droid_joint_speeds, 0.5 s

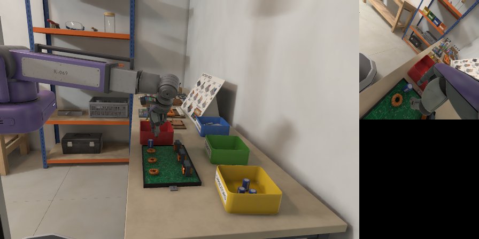R joints 19 86 70 34 -100 -112, 547 -71 92, 0 -1 -100, -7 100 -1, 16, tips 15 23 122, 15 72 123, 7 36 86, -9 31 78, -19 32 70. Torso joints 687. Base. Camera 372 -958 417, 28 92 -28, 96 -28 6

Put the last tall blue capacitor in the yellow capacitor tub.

[-0.05, -0.18, 0.001, -0.03, 0.12, -0.16, 0.82, 0.000, 0.000, 0.000, 0.000, 0.000, 0.000, 0.000, 0.000, 0.000, 0.000, 0.000, 0.000, 0.000, 0.000, 0.000, 0.000, 0.000, 0.000, 0.000]
